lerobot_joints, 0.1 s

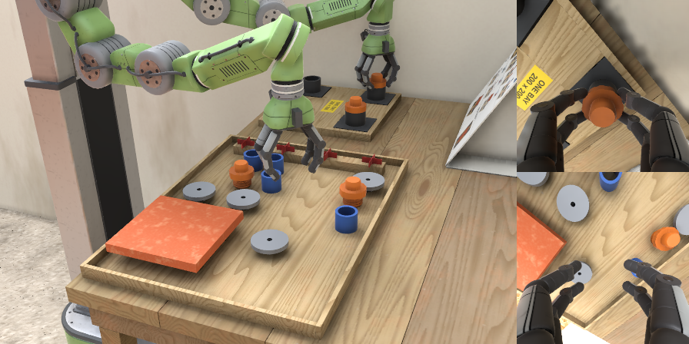R joints 8 28 52 33 119 149 67, 617 -276 953, 1 0 -100, 72 69 1, 61, tips 19 -38 147, 18 38 147, -18 38 147, -18 -38 147. L joints 28 43 19 41 133 130 -30, 594 470 872, 0 0 -100, 71 70 0, 41, tips 20 28 146, 18 -30 146, -18 -28 146, -18 28 146. Torso joints 669. Base. Camera 1042 -1303 1515, -39 80 -46, 91 41 -5
{"right_j1.pos": 8.3, "right_j2.pos": 28.2, "right_j3.pos": 52.1, "right_j4.pos": 33.0, "right_j5.pos": 119.2, "right_j6.pos": 148.9, "right_j7.pos": 67.2, "right_grip.pos": 48, "right_thumb_x.pos": 18.7, "right_thumb_y.pos": -38.1, "right_thumb_z.pos": 147.0, "right_index_x.pos": 18.4, "right_index_y.pos": 38.5, "right_index_z.pos": 146.7, "right_middle_x.pos": -18.4, "right_middle_y.pos": 38.2, "right_middle_z.pos": 146.5, "right_ring_x.pos": -18.4, "right_ring_y.pos": -38.0, "right_ring_z.pos": 146.6, "left_j1.pos": 27.8, "left_j2.pos": 43.3, "left_j3.pos": 19.0, "left_j4.pos": 40.7, "left_j5.pos": 133.1, "left_j6.pos": 129.8, "left_j7.pos": -29.9, "left_grip.pos": 33, "left_thumb_x.pos": 20.1, "left_thumb_y.pos": 27.5, "left_thumb_z.pos": 146.0, "left_index_x.pos": 18.4, "left_index_y.pos": -29.8, "left_index_z.pos": 146.0, "left_middle_x.pos": -18.4, "left_middle_y.pos": -27.7, "left_middle_z.pos": 145.7, "left_ring_x.pos": -18.4, "left_ring_y.pos": 27.9, "left_ring_z.pos": 146.0, "t1.pos": 669.0, "forward.pos": 0.0, "left.pos": 0.0, "turn_left.pos": 0.0}

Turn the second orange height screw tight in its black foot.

{"right_j1.pos": 8.3, "right_j2.pos": 28.2, "right_j3.pos": 52.1, "right_j4.pos": 33.0, "right_j5.pos": 119.2, "right_j6.pos": 148.9, "right_j7.pos": 67.2, "right_grip.pos": 48, "right_thumb_x.pos": 18.7, "right_thumb_y.pos": -38.1, "right_thumb_z.pos": 147.0, "right_index_x.pos": 18.4, "right_index_y.pos": 39.3, "right_index_z.pos": 146.6, "right_middle_x.pos": -18.4, "right_middle_y.pos": 38.1, "right_middle_z.pos": 146.6, "right_ring_x.pos": -18.4, "right_ring_y.pos": -38.3, "right_ring_z.pos": 146.6, "left_j1.pos": 27.9, "left_j2.pos": 43.1, "left_j3.pos": 19.2, "left_j4.pos": 40.7, "left_j5.pos": 133.2, "left_j6.pos": 129.7, "left_j7.pos": -31.3, "left_grip.pos": 21, "left_thumb_x.pos": 19.1, "left_thumb_y.pos": 20.5, "left_thumb_z.pos": 144.0, "left_index_x.pos": 19.4, "left_index_y.pos": -17.7, "left_index_z.pos": 143.0, "left_middle_x.pos": -17.4, "left_middle_y.pos": -18.7, "left_middle_z.pos": 143.8, "left_ring_x.pos": -17.4, "left_ring_y.pos": 17.0, "left_ring_z.pos": 143.0, "t1.pos": 668.9, "forward.pos": 0.0, "left.pos": 0.1, "turn_left.pos": 0.0}
